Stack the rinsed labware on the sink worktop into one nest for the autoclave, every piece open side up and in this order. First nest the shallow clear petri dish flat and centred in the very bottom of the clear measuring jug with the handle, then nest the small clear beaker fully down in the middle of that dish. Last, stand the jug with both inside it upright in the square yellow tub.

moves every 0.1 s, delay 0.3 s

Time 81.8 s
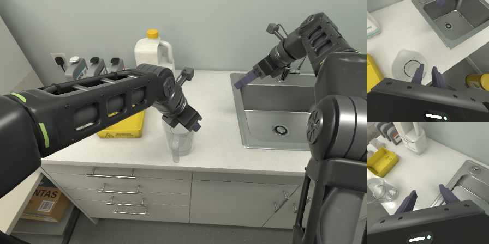C548 R552612402457582538566500575070e558557295 L506620356532586539568507427025e444541258

L500513500e514499499
L500516500
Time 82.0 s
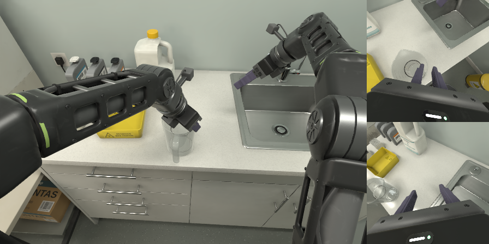C548 R552612402457582538566500575070e557557295 L506621356532586539568508427025e444541258

L499517500
L499515500
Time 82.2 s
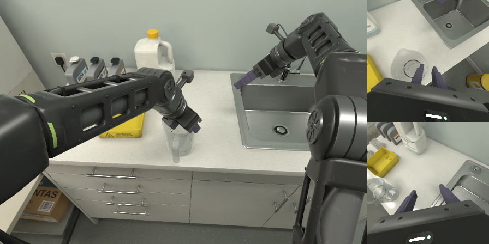C548 R552612402457582538566500575070e557557295 L507624356532586539568508427025e447541257

L499510499
L499505499
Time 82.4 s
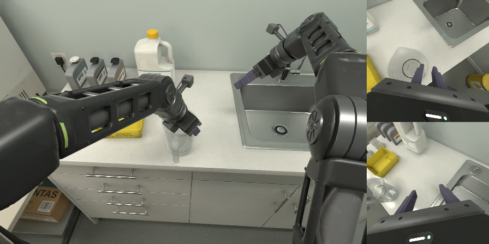C548 R552612402457582538566500575070e557556295 L506628357532586539568508427025e449541258

hold
hold
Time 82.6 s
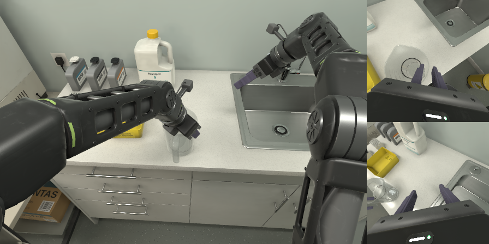C548 R552612402457582538566500575070e557556295 L506630357532586539568508427025e449541259

L500499498500501500474
hold
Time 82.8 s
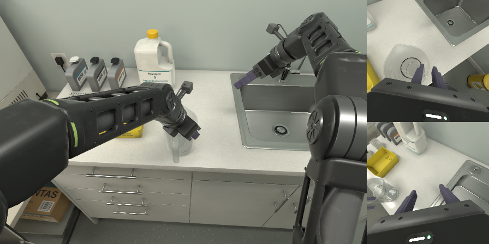C548 R552612402457582538566500575070e557556295 L506631357532586539568508427025e450541259

hold
hold
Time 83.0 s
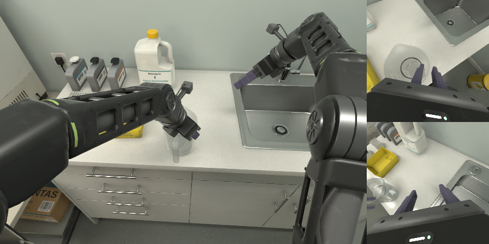C548 R552612402457582538566500575070e557556295 L506631356532586539568508427025e450541259

hold
hold
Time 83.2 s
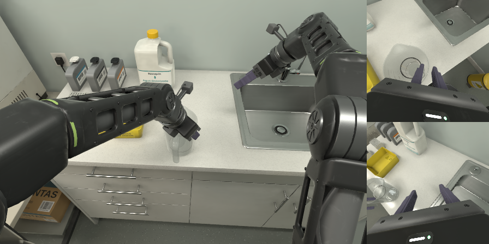C548 R552612402457582538566500575070e557556295 L506631356532586539568508427018e450541259

hold
hold
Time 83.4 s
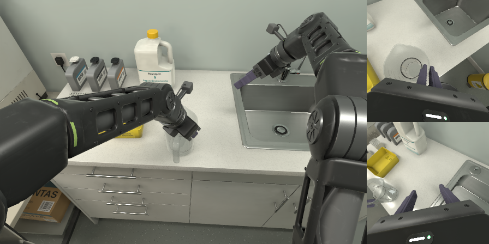C548 R552612402457582538566500575070e557556295 L506631356532586539568507427006e450541259

L499496499
L498491500
L494482502
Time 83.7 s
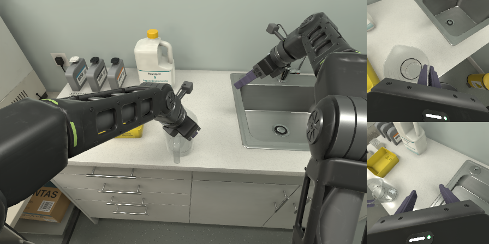C548 R552612402457582538566500575070e557556295 L506631356532586539568507427006e450541259

L489475503501499501500
L482467507e485501497
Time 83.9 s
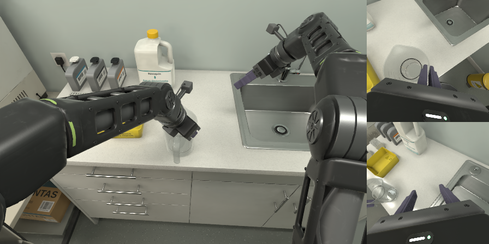C548 R552612402457582538566500575070e557556295 L506630356533586538568507427006e449541259

L476461512501498500500e486501497
L470460517502496498500e489501496
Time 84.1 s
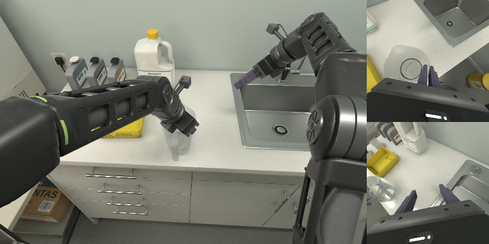C548 R552612402457582538566500575070e557556295 L504625357532587539568507427006e447541258

L468462520503495496500e488501498
L465468524503494494500
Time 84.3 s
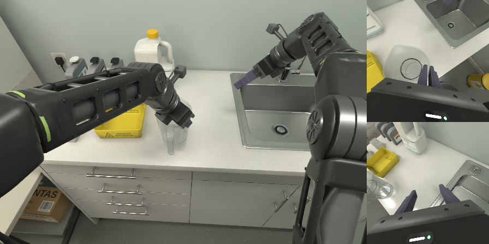C548 R552612402457582538566500575070e558557295 L499616360531587539569507428006e443541257

L464476527502492493500
L465487527501492494500e486504514
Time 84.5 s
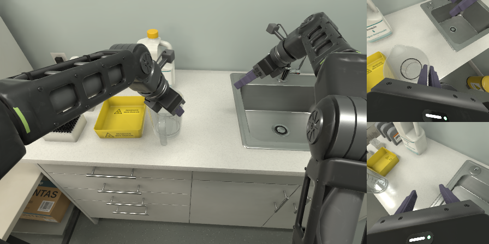C548 R552612402457582538566500575070e557557295 L492608364532585542572506431006e441542257

L467496525500493496500e499502514
L466503525500494498500e519499515
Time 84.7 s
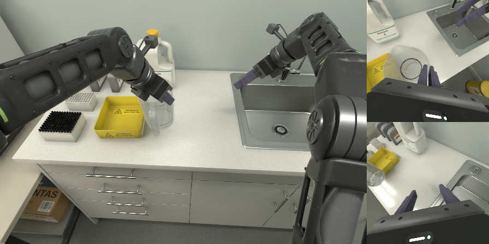C548 R552612402457582538566500575070e558557295 L484603370535583544576503435006e437542259

L462509528499495502500
L460513528499496505500
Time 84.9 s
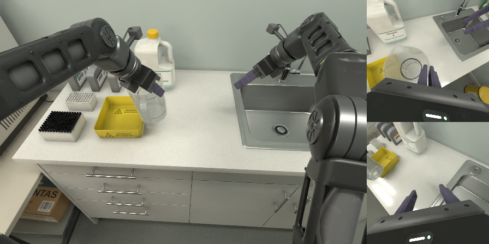C548 R552612402457582538566500575070e558556295 L479602375535582546579500438006e436543260

L460515525499498507500
L465512519499499507500
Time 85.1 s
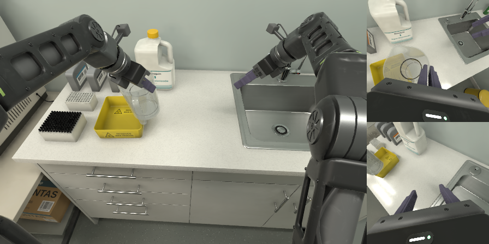C548 R552612402457582538566500575070e558556295 L469604382534582546581499442006e442542266

L474507512500499507500
R500499498 L485503506
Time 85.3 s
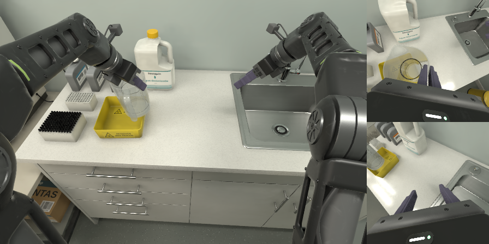C548 R552612402457582538566500575070e558556294 L460608388529584545582502443006e447543272

L493500502501500502500
L498498500500500501500
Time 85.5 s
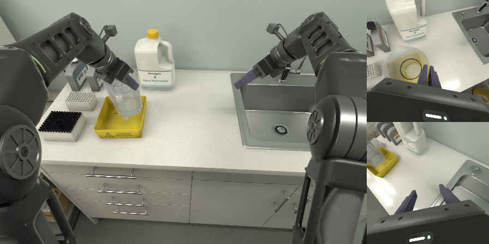C548 R552612402457582538566500575070e558556294 L455610391525586545582506443006e449544276

hold
hold
